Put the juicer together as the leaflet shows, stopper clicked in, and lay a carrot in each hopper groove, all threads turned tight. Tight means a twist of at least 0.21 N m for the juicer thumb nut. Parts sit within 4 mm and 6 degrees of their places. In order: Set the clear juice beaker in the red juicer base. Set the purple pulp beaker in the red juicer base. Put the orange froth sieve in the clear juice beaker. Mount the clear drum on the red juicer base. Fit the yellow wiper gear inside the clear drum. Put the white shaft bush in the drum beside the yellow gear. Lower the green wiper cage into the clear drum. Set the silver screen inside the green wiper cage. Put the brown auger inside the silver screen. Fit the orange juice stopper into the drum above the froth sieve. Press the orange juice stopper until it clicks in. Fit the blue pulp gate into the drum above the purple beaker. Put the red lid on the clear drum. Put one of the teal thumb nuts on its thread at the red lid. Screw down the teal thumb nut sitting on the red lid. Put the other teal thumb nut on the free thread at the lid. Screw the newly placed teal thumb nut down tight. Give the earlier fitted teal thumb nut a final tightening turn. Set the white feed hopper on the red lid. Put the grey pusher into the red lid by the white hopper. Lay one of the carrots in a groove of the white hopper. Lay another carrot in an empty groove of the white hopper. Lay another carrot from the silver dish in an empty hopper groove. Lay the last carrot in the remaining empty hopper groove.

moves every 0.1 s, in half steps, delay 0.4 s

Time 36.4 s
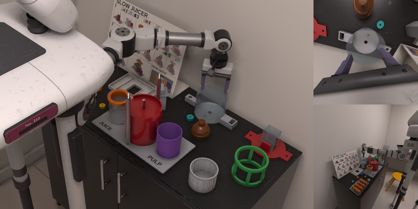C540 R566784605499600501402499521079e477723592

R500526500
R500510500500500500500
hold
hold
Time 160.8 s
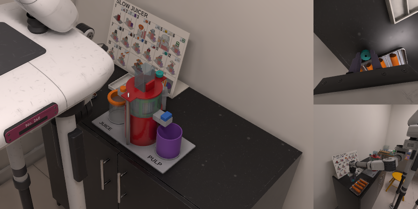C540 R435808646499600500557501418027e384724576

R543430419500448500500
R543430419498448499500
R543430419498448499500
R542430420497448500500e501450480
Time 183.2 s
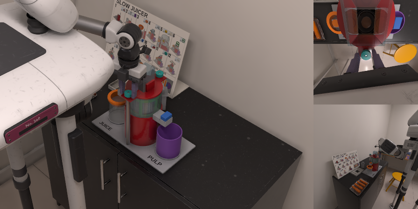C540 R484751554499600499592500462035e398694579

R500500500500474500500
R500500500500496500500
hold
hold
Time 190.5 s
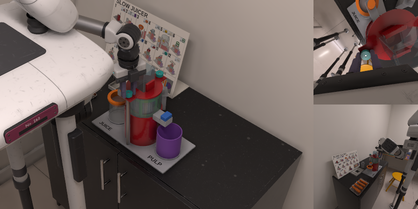C540 R484751554500600500587500550027e397692578

R498500499500616500500e508522509
R498500499500618500500e505508504
R498500499500618500500e501496498
R498500499500618500500e500494497
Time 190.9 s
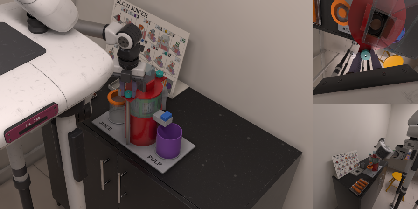C540 R485751554500600500596500472027e400705585

R500500500500618500500e503498500
R500500500500618500500e500498500
R499500502500616500500e497494497
R499500502500616500500e500502500
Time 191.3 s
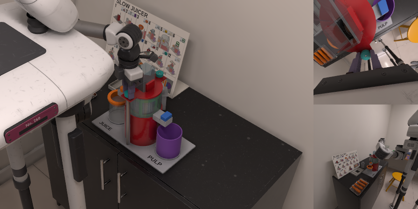C540 R485751554499600500542500409027e402708586

R500500500500618500500e502502501
R500500500500618500500e502502501
R500500500500618500500e503506503
R500500500500618500500e500502500
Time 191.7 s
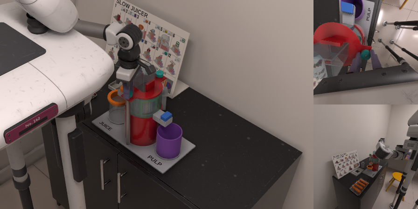C540 R485751554499600500460500408027e402707586

R500500500500618500500e497494497
R500500500500618500500e500502500
R500500500500618500500e500502500
R500500500500618500500e497496497
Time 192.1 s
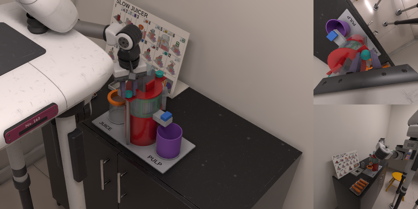C540 R485751554499600500408499460027e402708586

R500500500500610500500e503506503
R502500501500570500500
R502500501500528500500
hold
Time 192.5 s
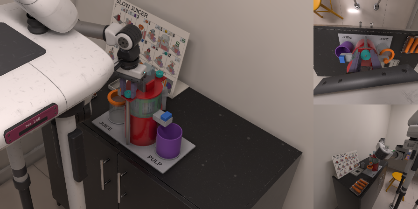C540 R484751554500600500415499552027e402708586

R500500500500502500500
R500500500500502500512
hold
hold
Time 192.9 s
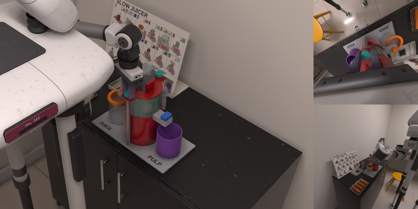C540 R484751554500600500443500582027e402710587

hold
hold
hold
hold
hold
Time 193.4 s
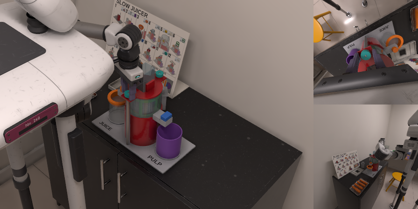C540 R484751554500600500444500583039e402710587

R502472501500494500500e496466489
R503442503500482500503e487424473
R505426504500454500500e486404461
R508426507500428500500e488406456
R511436512500410500500e494420458
R513446516500404500500e504456480
R519458521500402500500e516480500
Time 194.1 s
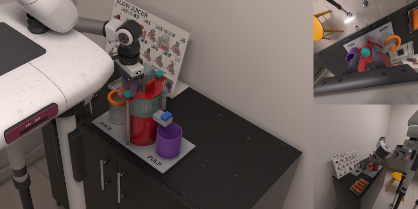C540 R485746554500600500439500579039e401703584

R525470526500402500500e522492511
R529482533500402500500e526494512
R533490539500402500500e531504519
R537496543500402500500e533504520
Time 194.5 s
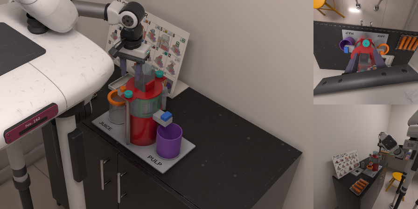C540 R487732556499600501405499531042e400687577

R540500545500402500500e534502519
R540500545501402498500e534506519
R539500544501402498500e532500515
R539502544500402500500e532498512
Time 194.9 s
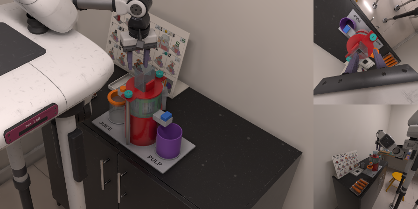C540 R493727563499600500408499461042e406686579

R536504541500402500500e534502513
R533514536503402500500e525504511
R526522531503402500500e522512514
R520532523500402500500e515516513
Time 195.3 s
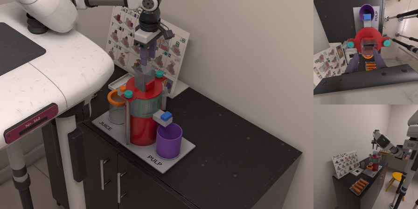C540 R501727573499600500456499410042e413686583

R516542519500402500500e511524515
R512548513501404498500e505514507
R509552511501410498500e504526511
R505554507500436500500e501532514
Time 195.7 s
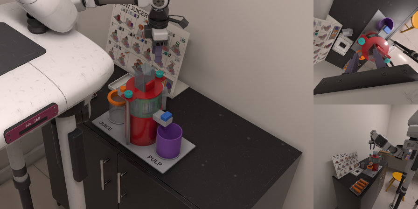C540 R507729580499600500518500402042e420687586

R503558503500466500500e500530513
R502554501
R500542500500498500472
R500524500
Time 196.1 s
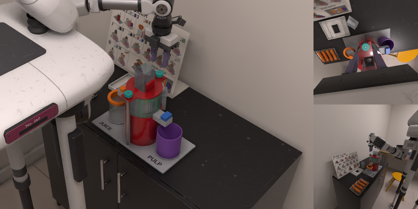C540 R510739584499600500582501442042e421692588

hold
hold
hold
hold
